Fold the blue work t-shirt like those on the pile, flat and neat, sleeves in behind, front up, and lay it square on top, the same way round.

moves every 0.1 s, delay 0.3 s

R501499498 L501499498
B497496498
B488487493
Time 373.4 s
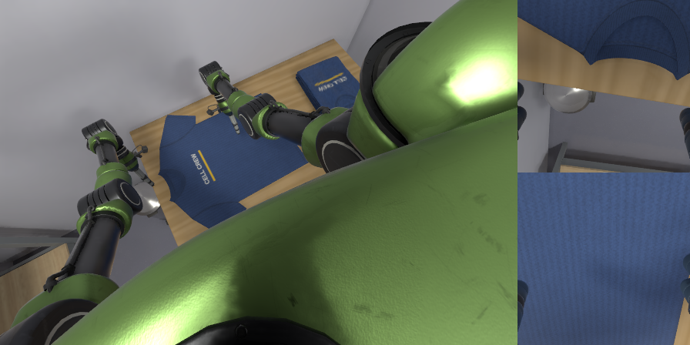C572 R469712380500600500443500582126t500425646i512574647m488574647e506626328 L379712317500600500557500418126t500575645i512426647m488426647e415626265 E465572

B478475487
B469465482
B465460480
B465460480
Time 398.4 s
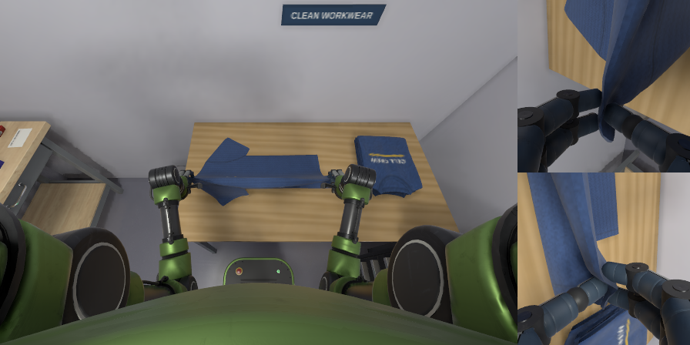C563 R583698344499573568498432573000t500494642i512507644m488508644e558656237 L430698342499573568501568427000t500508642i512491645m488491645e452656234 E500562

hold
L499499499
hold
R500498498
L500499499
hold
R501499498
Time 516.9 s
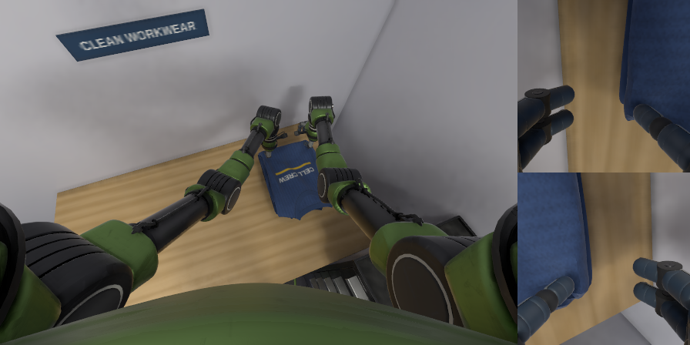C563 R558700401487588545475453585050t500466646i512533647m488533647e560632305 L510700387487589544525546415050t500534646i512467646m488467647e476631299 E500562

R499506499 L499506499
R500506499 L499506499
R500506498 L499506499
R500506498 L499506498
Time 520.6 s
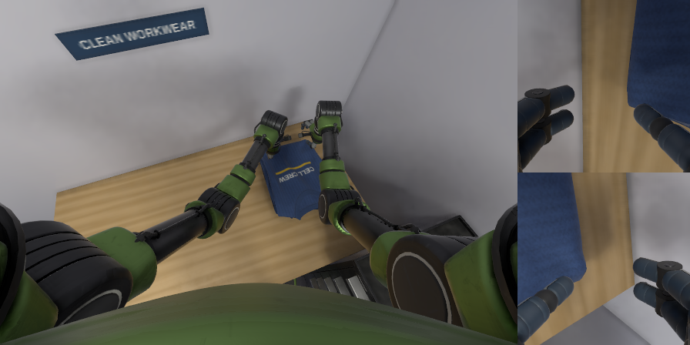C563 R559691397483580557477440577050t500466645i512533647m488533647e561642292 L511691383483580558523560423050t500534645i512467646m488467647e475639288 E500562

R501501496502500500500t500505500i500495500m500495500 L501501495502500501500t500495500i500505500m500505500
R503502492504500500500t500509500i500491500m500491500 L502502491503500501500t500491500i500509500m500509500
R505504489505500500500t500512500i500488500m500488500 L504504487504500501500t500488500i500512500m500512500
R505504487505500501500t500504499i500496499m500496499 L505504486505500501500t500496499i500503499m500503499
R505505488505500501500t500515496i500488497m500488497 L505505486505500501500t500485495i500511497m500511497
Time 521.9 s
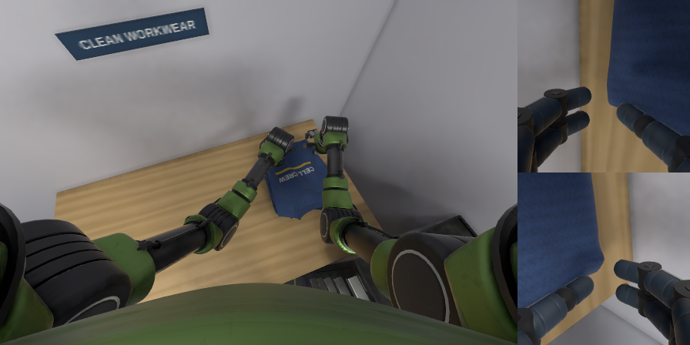C563 R563694390481573565479432570017t500483644i512517646m488517646e563649279 L515694375481573565521568430021t500520645i512481647m488481647e474645278 E500562

R501516496m500502501 L501517496
R500518498 L499518498
R499517499 L499517499
R499513499 L499513499
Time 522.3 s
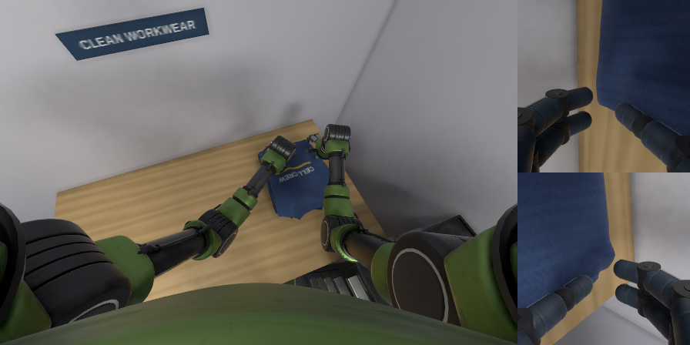C563 R565698387480570569480428567018t500482645i512517646m488517646e563651275 L516698371480569569520572433019t500519645i512482646m488483646e473647275 E500562

R499509499 L499510499
R499505499 L499505499
R499500499 L499501499
R499490499 L500491499
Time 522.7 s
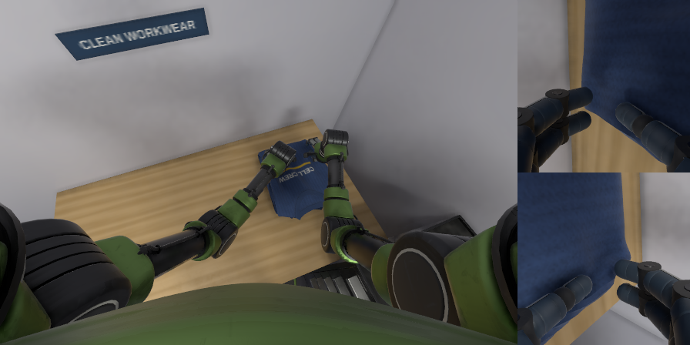C563 R565704387480570569480428567019t500481645i512517647m488518647e563651274 L516704371479569569520572433019t500519646i512482646m488482646e473647274 E500562

R500481498 L500481498
R501478496 L500477495
R502480492 L501480492
R504485486 L503485485
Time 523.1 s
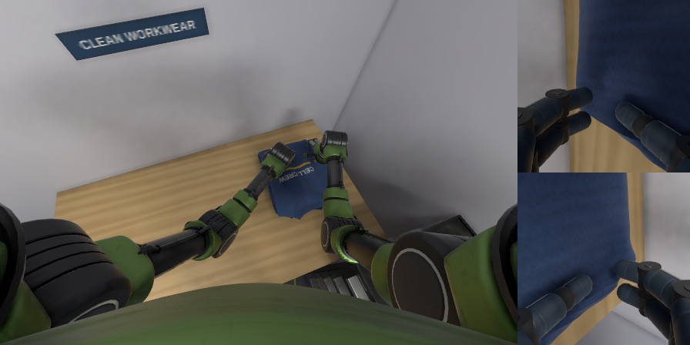C563 R565705387480570569480428567019t500481645i512517647m488518647e563651274 L516705371479569569520572433019t500519646i512482646m488482646e473647274 E500562

R507488480 L505488479
R509492476 L506492474
R510495473 L505495472
R510498474 L505498473
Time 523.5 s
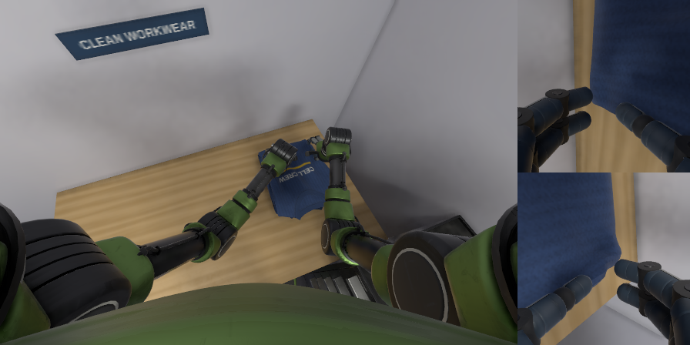C563 R566698385480570569480428567019t500481645i512517647m488518647e563651272 L517698369480569569520572433019t500519646i512482646m488482646e473648273 E500562

R510500475 L505501474
R509502476 L506503474
R509505477 L505506476
R506510484 L503511482
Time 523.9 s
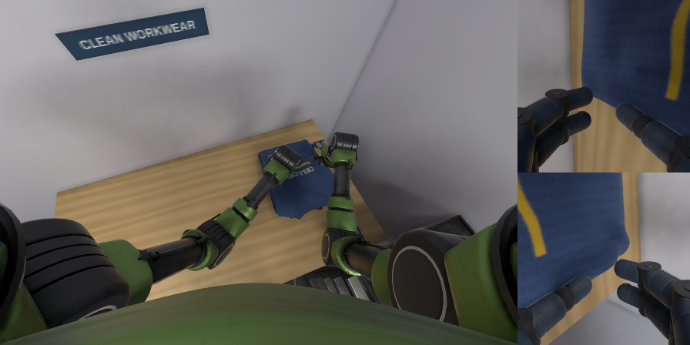C563 R570696377480569569480428567019t500481645i512517647m488518647e563654265 L519696360480569569520572434019t500519646i512482646m488482646e471650267 E500562

R503516491 L501515491
R500518497 L500518497
R499517499 L500517499
R499513499 L499514499
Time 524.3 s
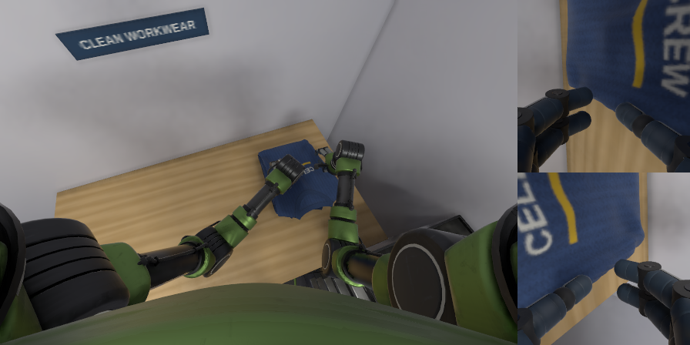C563 R573698369480569569480428567019t500481645i512517647m488518647e563655258 L521698353480569569520572434019t500519646i512482646m488482646e470651263 E500562

R499510499 L499510499
hold
R499500498 L499500499
R499490498 L500490499
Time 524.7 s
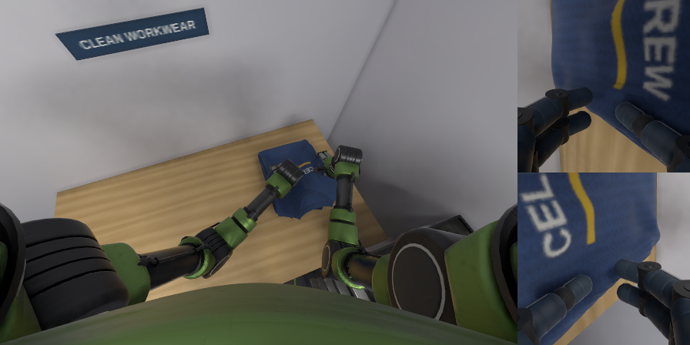C563 R573704369480569569480428567019t500481645i512517647m488518647e563655257 L522704352479569569520572433019t500519646i512482646m488482646e470652263 E500562

R500481498 L500481498
R501478496 L500478496
R502480493 L501481492
R504485486 L502485485
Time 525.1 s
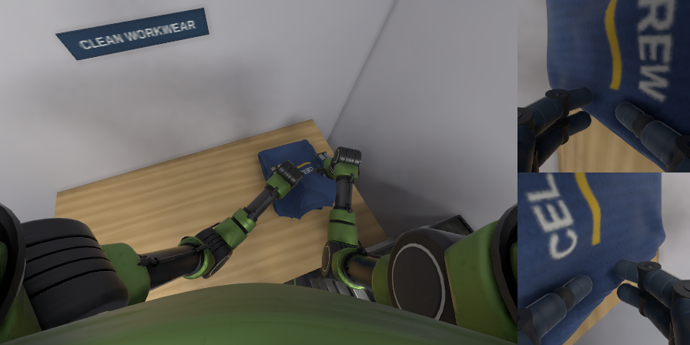C563 R573705369480570569480428567019t500481645i512517647m488518647e563655257 L522705352480569569520572433019t500519646i512482646m488482646e470652263 E500562

R506488480 L504488479
R508492475 L505492474
R509495473 L506495472
R509498474 L506498473
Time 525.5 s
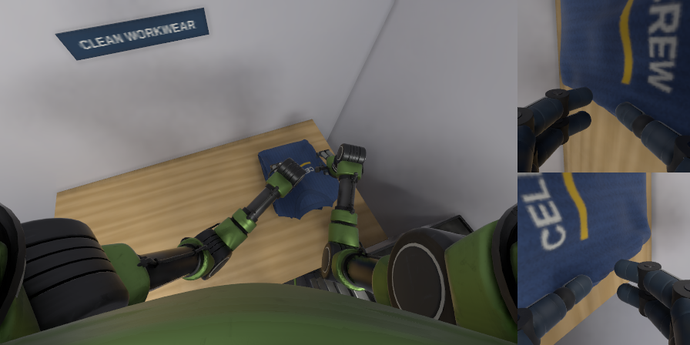C563 R574698367480570569480428567019t500481645i512517647m488518647e563655256 L522698350480569569520572433019t500519646i512482646m488482646e469652261 E500562

R509500475 L506500474
R509502476 L505503475
R508505477 L505506476
R505511483 L503511483
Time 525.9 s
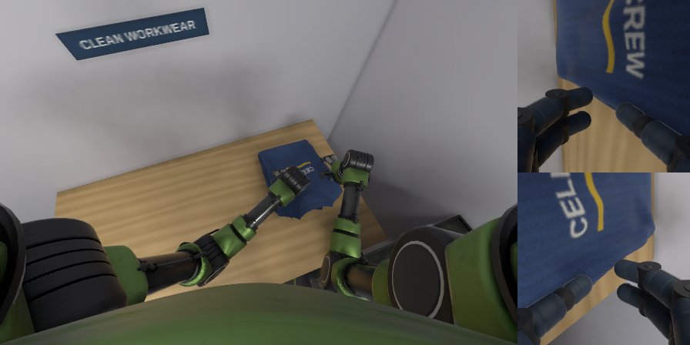C563 R577696358480570569480428567019t500481645i512517647m488518647e561656249 L525696341480569569520572433019t500519646i512482646m488482646e468653258 E500562

R502515491 L501516490
R500518497 L499518496
R499517499 L499517499
R499514500 L500514500
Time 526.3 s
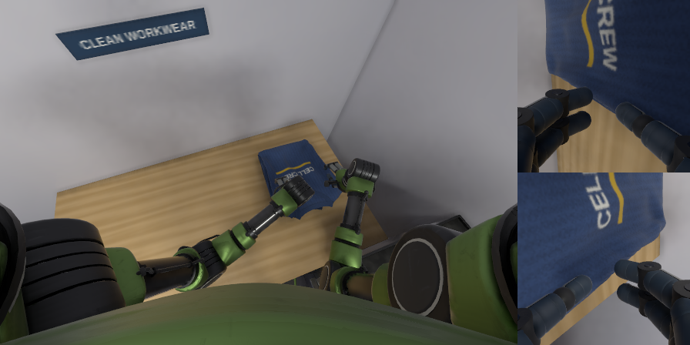C563 R580698351480569569480428567019t500481645i512517647m488518647e560656243 L527698334480569569519572434019t500519646i512482646m488482646e466654254 E500562

R499510499 L499510499
L500505499
hold
R499494499 L499495499
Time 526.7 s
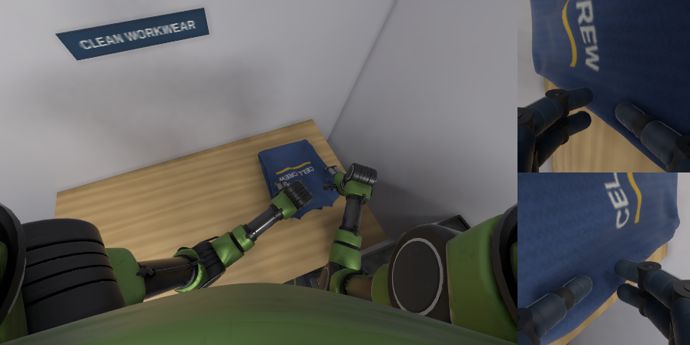C563 R581704350480570569480428567019t500481645i512517647m488518647e559656242 L527704333479569569519572433019t500519646i512482646m488482646e466654254 E500562

R499488499501500500500 L499488499501500500500
R500480499503500501500 L499481499503500501500
R500477499506500502500 L499477499506500502500
R500476498508500502500 L499476498508500502500
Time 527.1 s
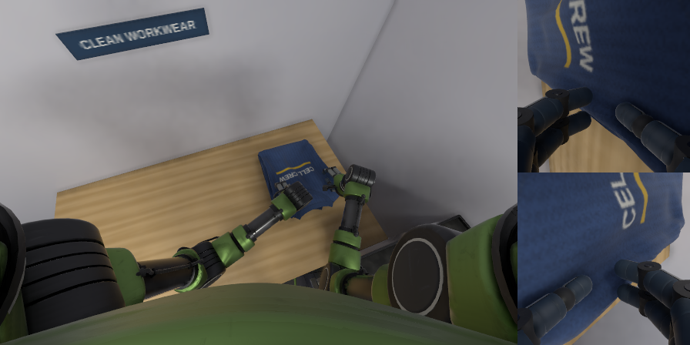C563 R581705350480570569480428567019t500481645i512517647m488518647e559656242 L527705333480569569520572433019t500519646i512482646m488482646e466654254 E500562

R499478498508500502500 L499478498508500502500
R499484498 L500485498
R499491499503500501500 L500492499503500501500
R499497500
